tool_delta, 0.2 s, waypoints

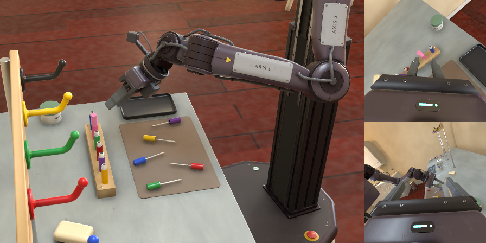R -201 587 1483, 35 7 -93, -87 39 -30, 110. L -139 817 1220, -68 73 2, 42 37 83, 32. Camera 1724, 2 58 81, 100 -3 0

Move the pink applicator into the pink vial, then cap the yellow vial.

R500500500 L483517492494489488500
